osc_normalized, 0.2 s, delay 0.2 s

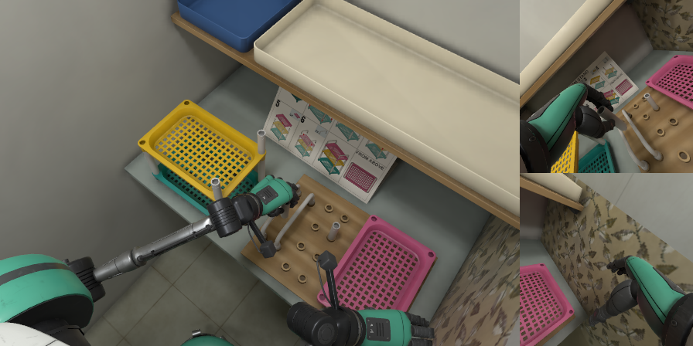R 421 -167 323, 30 -19 -94, 56 -76 33, 96, tips 15 -12 123, 21 106 124, 4 106 125, -13 107 122, -28 104 102. L 505 160 239, 32 -2 -95, -94 11 -32, 14, tips 15 -31 124, 23 -58 126, 6 -61 125, -10 -42 56, -22 -42 51. Camera 170 -72 1094, 36 34 -87, 68 -73 0

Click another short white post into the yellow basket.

[0.000, 0.000, 0.000, 0.000, 0.000, 0.000, -1.00, 0.000, 0.000, 0.000, 0.000, 0.000, 0.000, 0.000, 0.000, 0.000, 0.000, 0.000, 0.000, 0.000, 0.000, 0.000, -0.052, 0.248, 0.143, -0.002, 0.017, 0.086, 1.00, 0.000, 0.000, 0.000, 0.000, 0.000, 0.000, 0.000, 0.000, 0.000, 0.000, 0.000, 0.000, 0.000, 0.000, 0.000]
